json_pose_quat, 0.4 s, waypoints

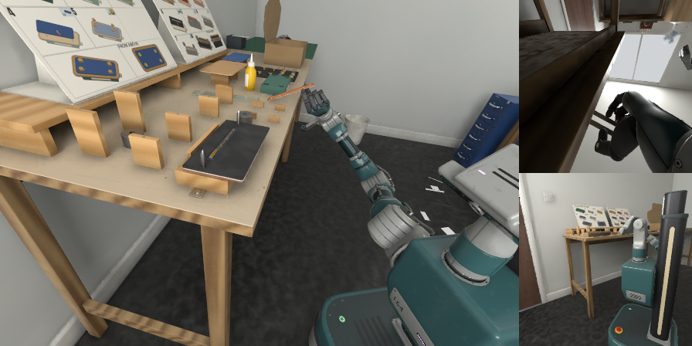R 219 -586 860, 57 -21 79, 36 93 -2, 14, tips 17 27 107, 18 66 108, 6 46 63, -10 43 56, -22 42 51. Base. Camera 533 197 1075, -20 -80 -57, -98 19 8
{"arm": {"position": [0.219, -0.586, 0.860], "rotation": [0.930, 0.051, 0.319, -0.177], "gripper": 0.014, "thumb": [0.017, 0.027, 0.107], "index": [0.018, 0.066, 0.108], "middle": [0.006, 0.046, 0.063], "ring": [-0.010, 0.043, 0.056], "little": [-0.022, 0.042, 0.051]}, "base": [0.000, 0.000, 0.000]}

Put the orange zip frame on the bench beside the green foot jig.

{"arm": {"position": [0.211, -0.581, 0.836], "rotation": [0.955, 0.036, 0.227, -0.188], "gripper": 0.000, "thumb": [0.017, 0.031, 0.105], "index": [0.018, 0.061, 0.106], "middle": [0.006, 0.046, 0.062], "ring": [-0.010, 0.042, 0.056]}}
